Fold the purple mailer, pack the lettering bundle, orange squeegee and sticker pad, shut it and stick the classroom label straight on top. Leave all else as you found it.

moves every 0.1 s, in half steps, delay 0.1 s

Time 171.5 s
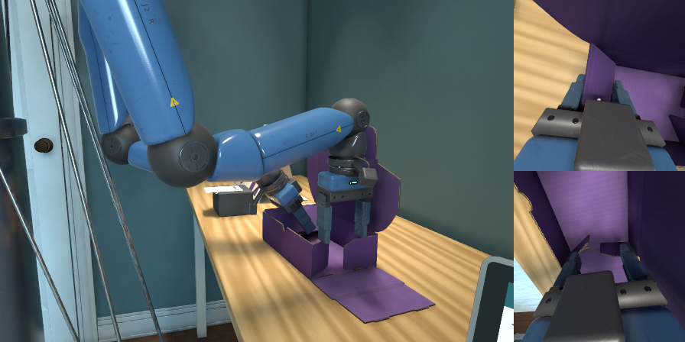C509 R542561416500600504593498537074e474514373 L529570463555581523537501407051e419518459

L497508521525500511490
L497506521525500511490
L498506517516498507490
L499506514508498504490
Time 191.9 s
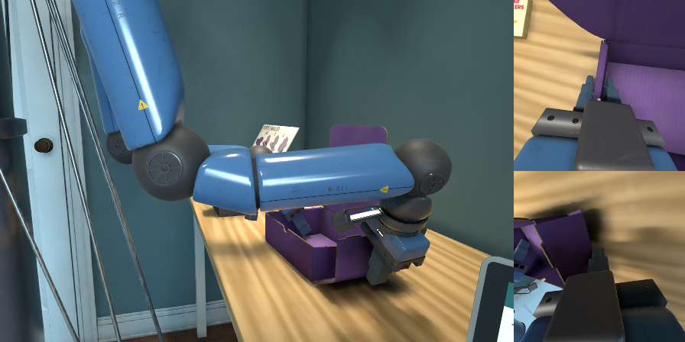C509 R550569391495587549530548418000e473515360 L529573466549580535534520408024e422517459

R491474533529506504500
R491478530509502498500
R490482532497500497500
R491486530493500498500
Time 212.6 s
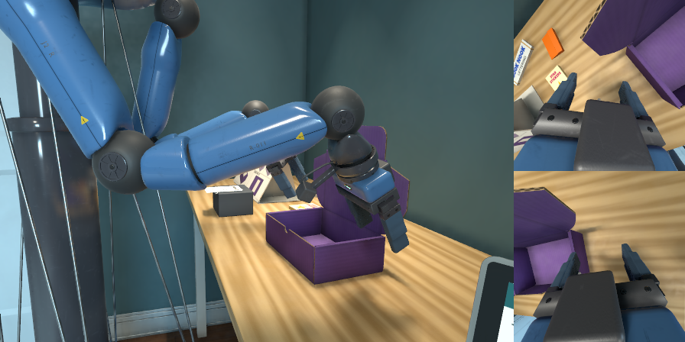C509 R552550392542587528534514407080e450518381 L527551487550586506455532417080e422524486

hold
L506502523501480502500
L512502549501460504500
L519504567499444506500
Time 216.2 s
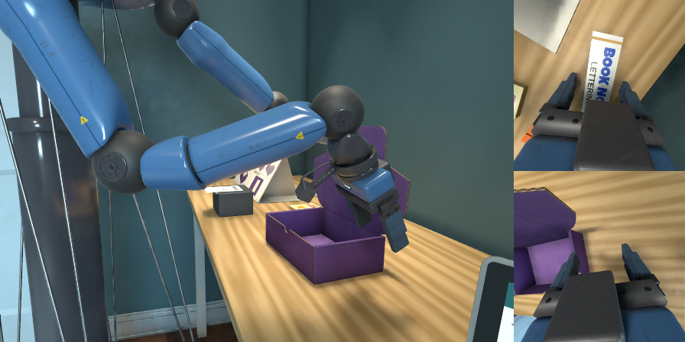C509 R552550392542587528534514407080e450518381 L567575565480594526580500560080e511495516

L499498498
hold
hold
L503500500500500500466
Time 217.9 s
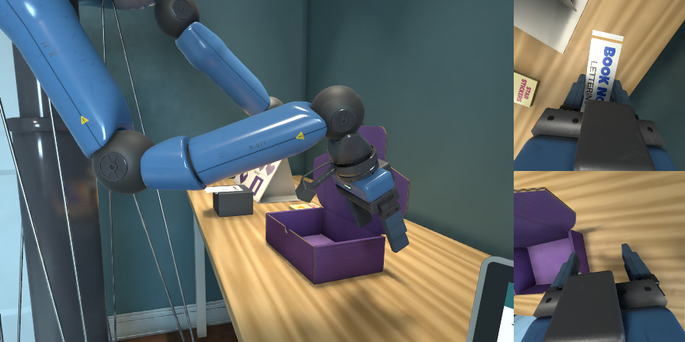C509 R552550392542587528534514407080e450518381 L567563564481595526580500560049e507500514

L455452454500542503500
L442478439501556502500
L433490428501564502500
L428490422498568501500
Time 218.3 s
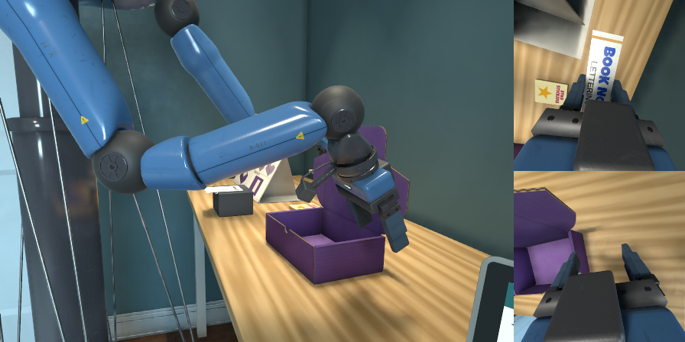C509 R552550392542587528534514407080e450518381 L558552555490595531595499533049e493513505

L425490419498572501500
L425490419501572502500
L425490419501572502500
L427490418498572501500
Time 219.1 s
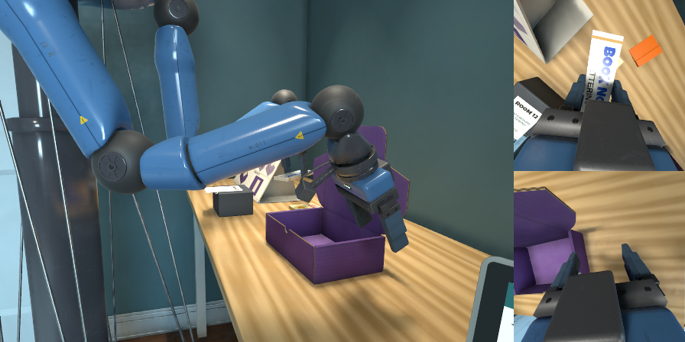C509 R552550392542586528534514407080e450518381 L529547522520595526579500438049e449528485

hold
hold
L500500500
R499498498 L500500497
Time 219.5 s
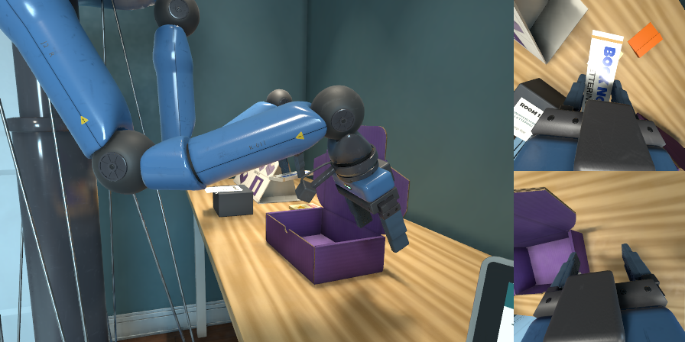C509 R552550392542587528534514407080e450518381 L527547520522595524575500434049e447528485

R497498497 B500500501
R498500494500502500500 L502500496 B500500503
R498500491 L505500493500502500500 B500500504
R497500490500502500500 L508498491 B500499505
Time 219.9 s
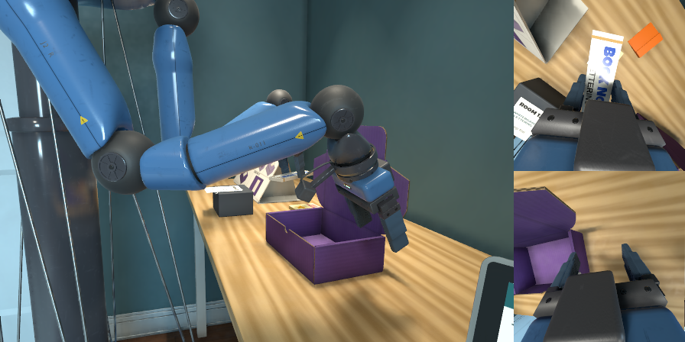C509 R552550392542587528534514407080e450518381 L527547520522595525575500434049e447528485

R495500488500502500500 L510498490500502500500 B500499506
R494500484500504500500 L508498488500504500500 B500499508
R493498482500504500500 L509500485500504500500 B500500509
R493498482500504500500 L512500483500504500500 B499500510
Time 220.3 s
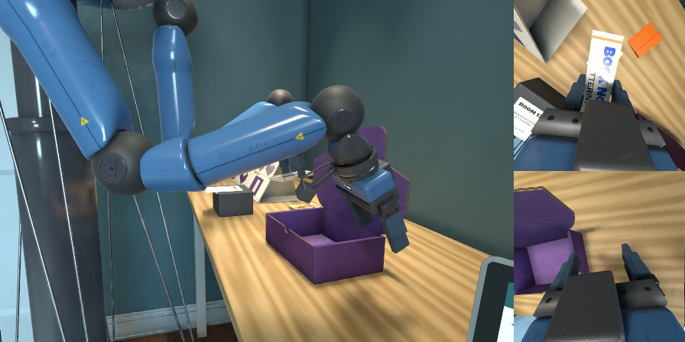C509 R552550392542587528534514407080e450518381 L528547520522595525575500434049e447528486

R493500479500504500500 L514500483500506500500 B499499511
R491500476500506500500 L514500483500506500500 B500499513
R490500472500506500500 L515498477500506500500 B500499514
R491500471500506500500 L518498475500506500500 B500499514
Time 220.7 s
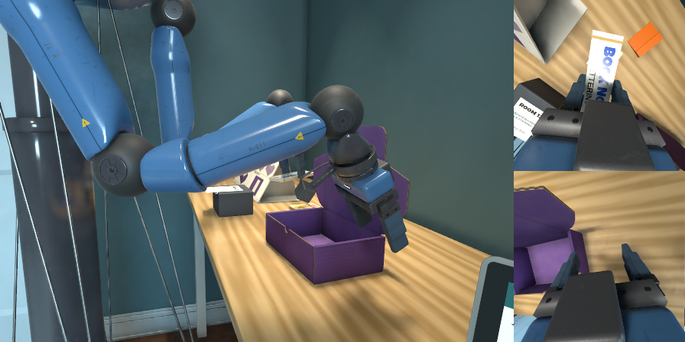C509 R552550392542586528534514407080e450519381 L528547520521594525575500433049e446528487

R490498469500506500500 L518500475499506498500 B500499515
R489498468500506500500 L520500473499506498500 B500499517
R489500468500508500500 L521498472500508500500 B499499518
R488500466500508500500 L521498472500508500500 B499499518
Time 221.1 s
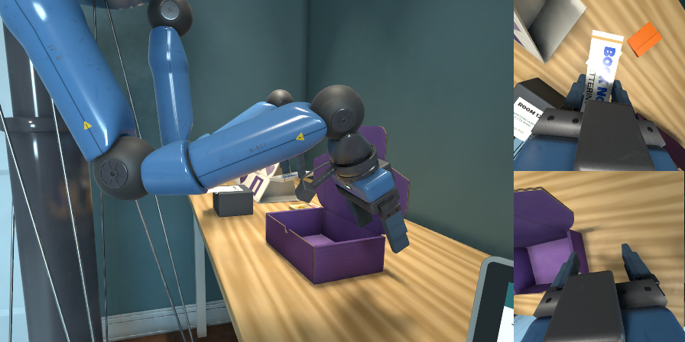C509 R552550391542586528534514407080e451520381 L528547520522594524575500434049e446528489

R485500463500508500500 L521500469500508500500 B500499519
R485500460500508500500 L523498468500508500500 B500498520
R487500459500508500500 L525498467500508500500 B499498521
R487500459500508500500 L525500464498508501500 B499499521
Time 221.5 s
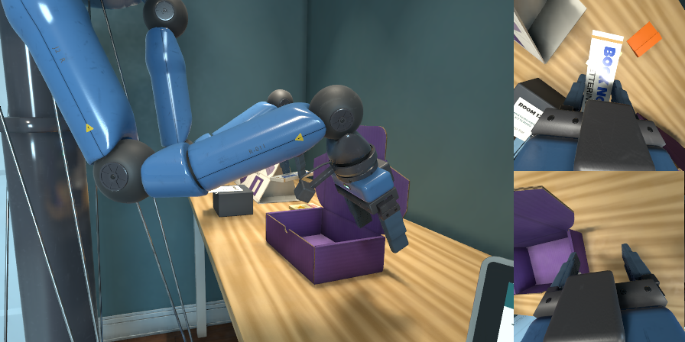C509 R552550391542586528534514407080e451521381 L528547520522594525575500433049e446528491

R484498459500510500500 L525500464499510498500 B500499522
R484500459498510501500 L526498466499510498500 B500498523
R484500456498510501500 L526500463500510500500 B499498523
R485500453500510500500 L527500460500510500500 B499499523
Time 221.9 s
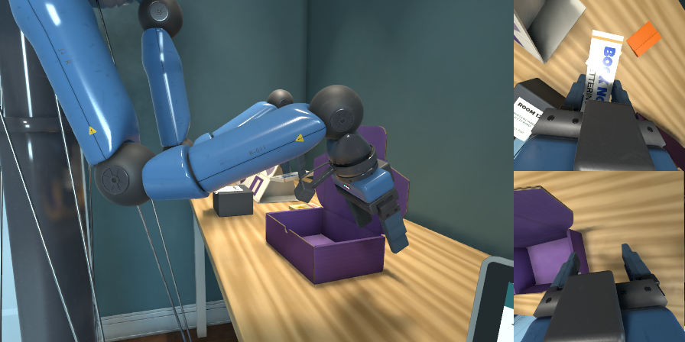C509 R552550391542587528534514407080e451523381 L528547519522595524575500433049e445527492

R483500454500510500500 L528498462500510500500 B500499524
R483500454500510500500 L526498463500510500500 B500498524
R484500456500510500500 L528500462499510498500 B499498524
R485498453499510498500 L529500460499510498500 B499498524
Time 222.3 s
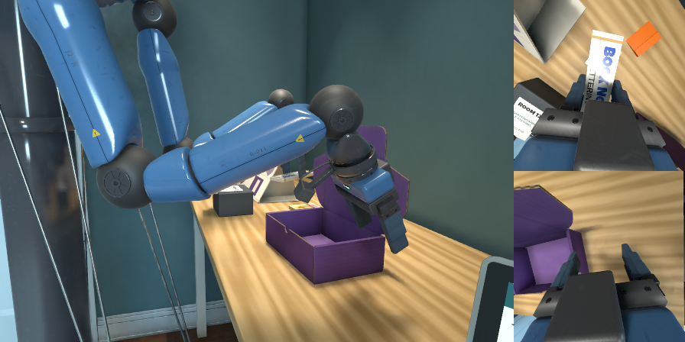C509 R552550391542587528533514407080e452524382 L528547519521595525574501433049e445527494

R482500453499510498500 L527498460500510500500 B500498524
R482500453500510500500 L527498460500510500500 B500498524
R485500453500510500500 L528498462500510500500 B499499525
R485500453498510501500 L528498462500510500500 B499499525
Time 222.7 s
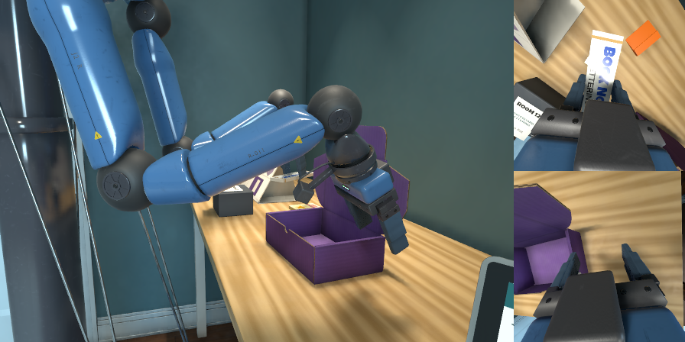C509 R552550390542586528533514407080e451525382 L528547518522594525574500433049e444526495

R482500456498510501500 L526500463498510501500 B500499524
R483498457500510500500 L526500463499510498500 B500498523
R484500456500510500500 L528500462499510498500 B499498523
R485500453500508500500 L527498460500510500500 B499498523
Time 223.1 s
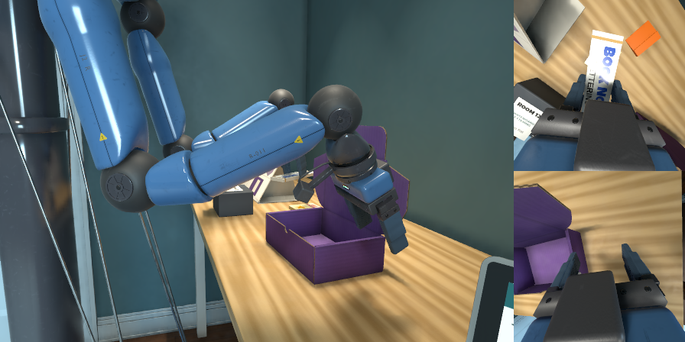C509 R552550390542586527533513407080e452526383 L528547519522595524574500433049e444525496

R484500456500508500500 L526496463500510500500 B500499523
R484500459500510500500 L525500467500508500500 B500499522
R485500460500510500500 L525500467500508500500 B499499521
R487500462500508500500 L525500467500508500500 B499498521
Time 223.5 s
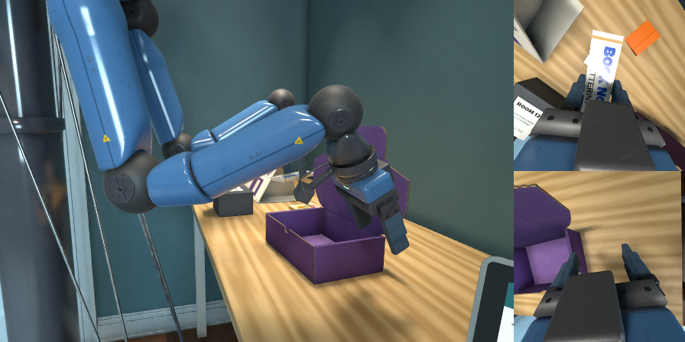C509 R552550390542586528533514407080e452526385 L529547518522595524574500433049e443524496

R487498462500508500500 L522498467499508498500 B500498520
R487500462500508500500 L520498468499508498500 B500499519
R486500465500508500500 L521498469500508500500 B500499518
R487500469498508501500 L520500473500508500500 B499499518
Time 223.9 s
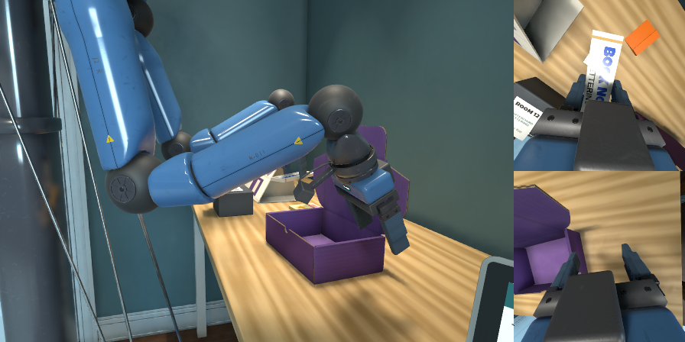C509 R552550389542586528533514407080e453527386 L529547518522595524574500433049e443523496

R489498470498506501500 L518500475500508500500 B499499517
R489498470500506500500 L518498475500506500500 B500499516
R489500470500506500500 L517498476500506500500 B500499515
R493502472500506500500 L515500477500506500500 B500499514
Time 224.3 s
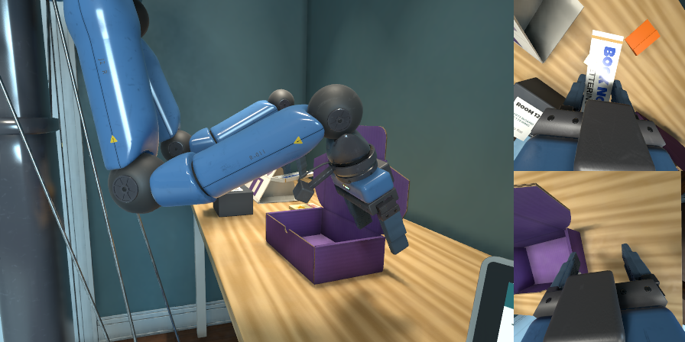C509 R551550390542587527533514407080e453527387 L529547518522595524574500433049e443522496

R492500475500506500500 L515500480500506500500 B500499512
R491498479500504500500 L513498481500504500500 B500499511
R492500481500504500500 L510498484500504500500 B499499510
R494500484500504500500 L510498487500504500500 B499499509
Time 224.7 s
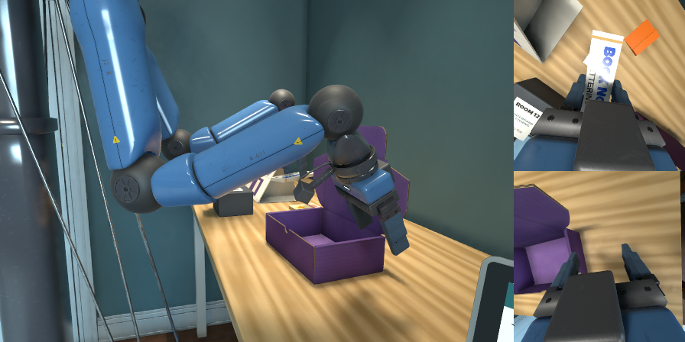C509 R551550389542586528533514407080e453527388 L529547518522595524574500433049e443522496

R494498484 L508498488 B500500508
R494498487500502500500 L508500488499502498500 B500500507
R498500491 L506500492 B500500505
R498500494500502500500 L503500495500502500500 B500499504
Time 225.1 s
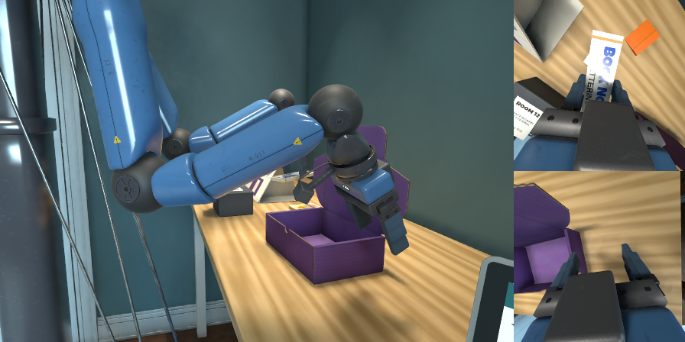C509 R551550389542586528533514407080e454527389 L529547518522595524574500433049e442521496

R498500494 L502500496 B500500503
L502500496
hold
hold
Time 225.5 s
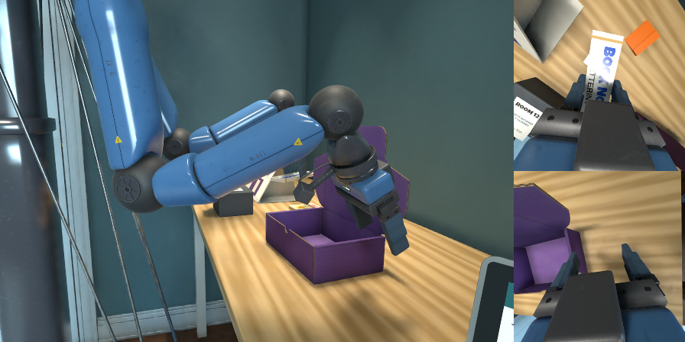C509 R551550389542586528533514407080e454527389 L529547518522595524574500433049e442521496

hold
R500500500 L500500500
hold
Re496488501 Le494490499
Re491478502 Le492480499
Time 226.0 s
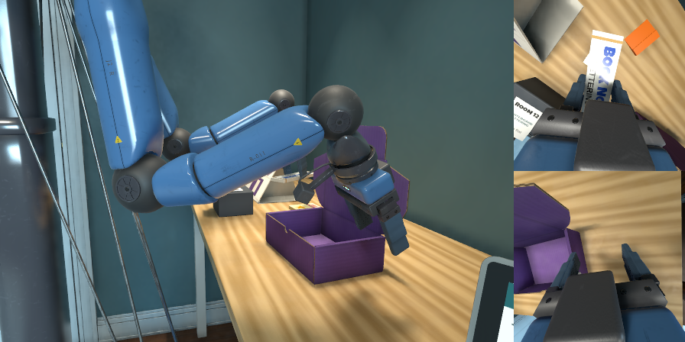C509 R551550390542586528533514407080e454527389 L529547518522595524574500433049e442521496

R500502500e490474503 Le492476499
Re490472503 Le489476499
Re490468503 L500502500e489470499
Re488464502 Le489466499
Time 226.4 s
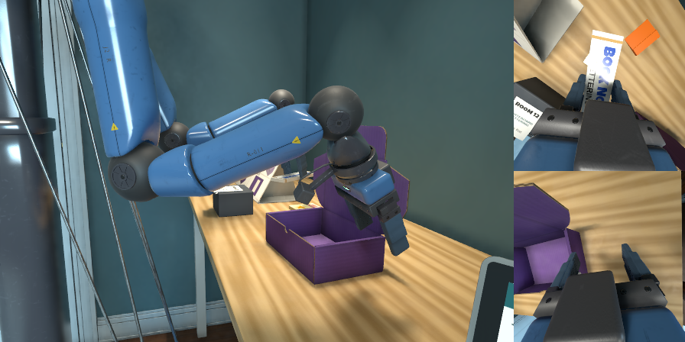C509 R551550390542586528533514407080e452522390 L529547518522595524574500433049e440516496

Re490462503 Le489464499
Re491460502 Le489464499
Re491460502 Le492462499
R497500500e493460501 L499498498e492462499
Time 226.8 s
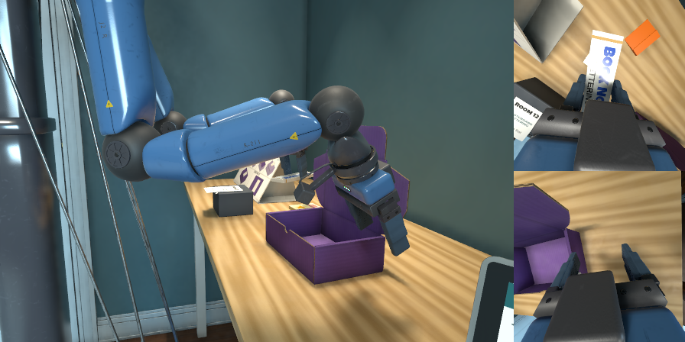C509 R552550390542586528533514407080e450513390 L529547518522595524574500433049e438508496

Re494462502 Le494464499
Re496464501 Le494466499
R500498500e498468501 Le497468500
Re498472501 L500498500e497474500
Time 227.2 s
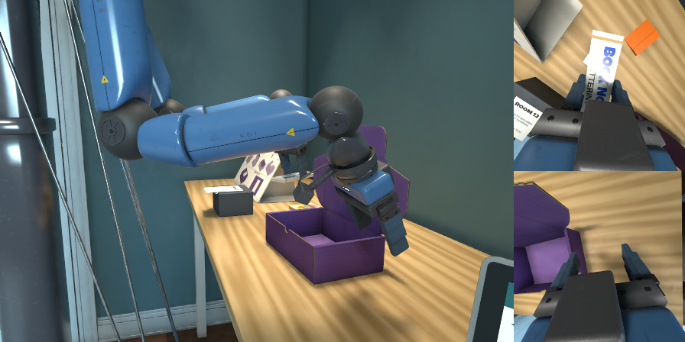C509 R551550390542586528533514407080e449505390 L529547518522595524574500433049e437500496

R500498500e500478500 Le497480500
Re500484500
hold
hold
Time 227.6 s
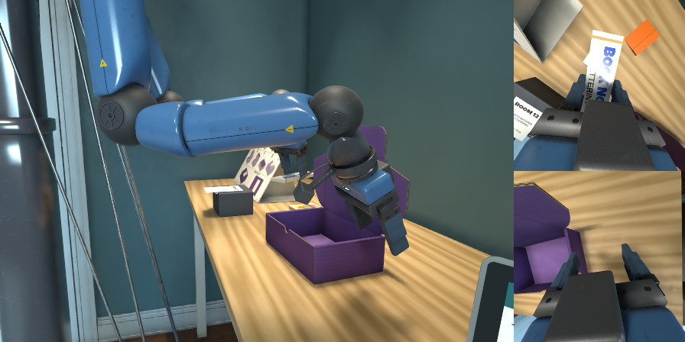C509 R551550390542586528533514407080e449500390 L529547518522595524574500433049e436495496

hold
hold
L479492487500520500500
L459488472500540500500
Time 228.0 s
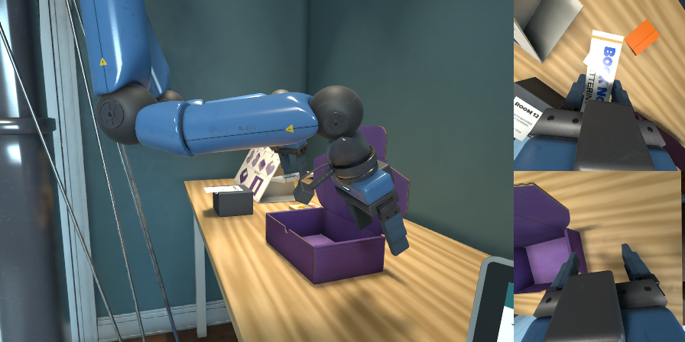C509 R551550390542586528533514407080e449500390 L529547518522595524573500431049e436495496

L446490459500556500500
L442492452501566502500
L446496446500568500500
L454500447500570500500
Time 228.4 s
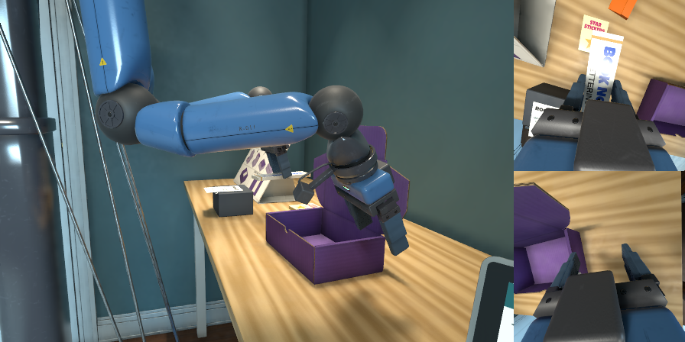C509 R551550390542586528533514407080e449500390 L517545508530595512536501407049e422499494

L463502445500570500500
L470500445498570501500
L477498441498570501500
L483498439500570500500
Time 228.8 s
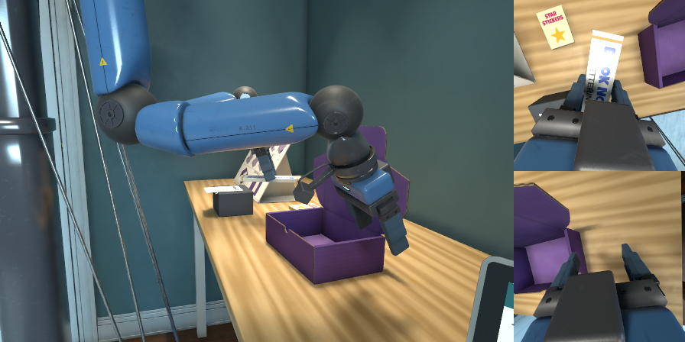C509 R551550390542586528533514407080e449500390 L509545496532595495483500401049e411500493

L491496435500572500500
L502492431498570501500
L516492422498570501500
L527494413497568500500
